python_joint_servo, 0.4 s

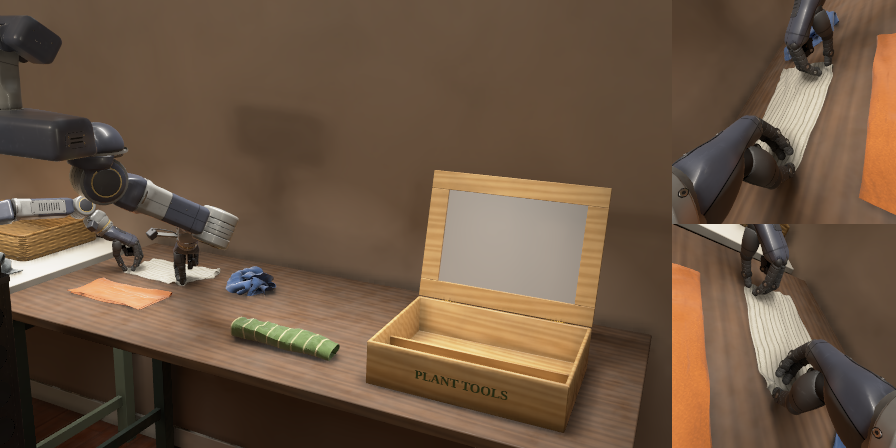R joints 27 62 -94 71 61 -42 4, 558 -24 835, -1 -1 -100, 70 72 -1, 12, tips 15 33 124, 23 62 125, 6 58 125, -10 40 66, -22 39 60. L joints 54 51 -84 74 73 -48 -34, 562 191 836, 5 -5 -100, -71 70 -7, 10, tips 14 -34 124, 23 -58 125, 6 -59 125, -10 -40 66, -22 -39 60. Torso joints 621. Base. Camera -999 -1355 1538, 86 45 -25, 47 -88 2
right.servo_j([0.466, 1.075, -1.641, 1.244, 1.072, -0.725, 0.070])
right.gripper.move(0.012)
right.move_thumb(0.015, 0.033, 0.124)
right.move_index(0.023, 0.062, 0.125)
right.move_middle(0.006, 0.058, 0.125)
right.move_ring(-0.010, 0.040, 0.066)
right.move_little(-0.022, 0.039, 0.060)
left.servo_j([0.935, 0.893, -1.464, 1.288, 1.268, -0.835, -0.591])
left.gripper.move(0.010)
left.move_thumb(0.014, -0.034, 0.124)
left.move_index(0.023, -0.058, 0.125)
left.move_middle(0.006, -0.059, 0.125)
left.move_ring(-0.010, -0.040, 0.066)
left.move_little(-0.022, -0.039, 0.060)
torso.move(0.621)
base.move(0.000, 0.000, 0.000)

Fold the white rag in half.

right.servo_j([0.453, 1.071, -1.632, 1.225, 1.078, -0.712, 0.060])
right.gripper.move(0.001)
right.move_thumb(0.015, 0.039, 0.124)
right.move_index(0.023, 0.057, 0.125)
right.move_middle(0.006, 0.050, 0.125)
right.move_ring(-0.010, 0.040, 0.067)
right.move_little(-0.021, 0.039, 0.060)
left.servo_j([0.904, 0.905, -1.460, 1.271, 1.256, -0.840, -0.567])
left.gripper.move(0.000)
left.move_thumb(0.015, -0.040, 0.124)
left.move_index(0.024, -0.050, 0.126)
left.move_middle(0.006, -0.051, 0.125)
left.move_little(-0.021, -0.039, 0.060)
